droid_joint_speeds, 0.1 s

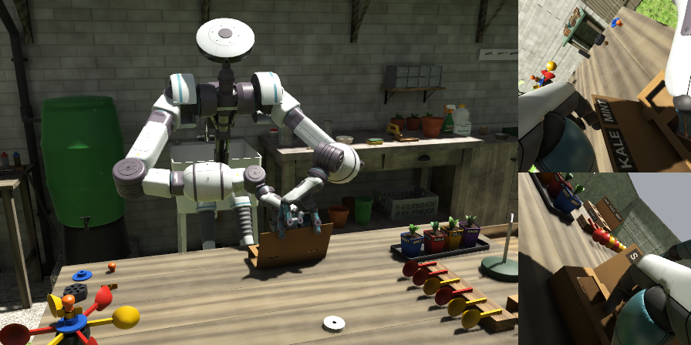R joints 80 30 -85 113 9 -65 51, 673 95 873, 39 -4 -92, 74 62 28, 37, tips 21 18 153, 21 98 155, 8 54 93. L joints 71 32 -42 92 71 -71 -54, 803 87 961, 35 1 -94, -6 100 -2, 67, tips 22 1 153, 22 -118 155, 9 -54 93. Torso joints 488. Base. Camera 1944 -346 1502, -93 25 -28, 26 97 -1

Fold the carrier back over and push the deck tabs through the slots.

[0.01, -0.01, 0.00, -0.01, 0.05, -0.01, -0.02, 0.69, 0.000, 0.000, 0.000, 0.000, 0.000, 0.000, 0.000, 0.000, 0.000, -0.03, 0.04, 0.01, 0.11, -0.01, -0.01, 0.07, 0.44, 0.000, 0.000, 0.000, 0.000, 0.000, 0.000, 0.000, 0.000, 0.000, 0.000, 0.000, 0.000, 0.00]
